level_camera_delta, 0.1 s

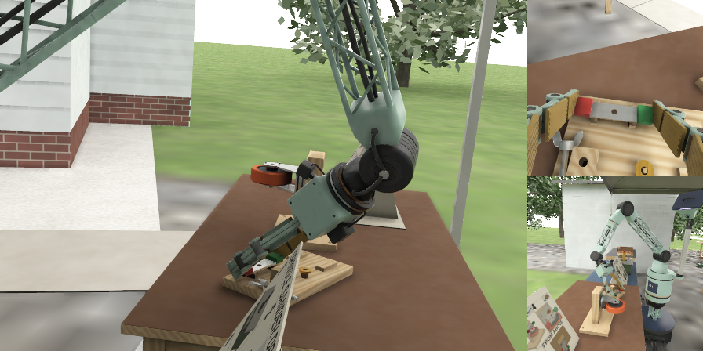R 23 405 1080, -56 70 44, 62 0 78, 119. Base. Camera 450, 2 22 98, 100 -7 0

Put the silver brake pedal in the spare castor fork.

R500495500500500500489 B500500500
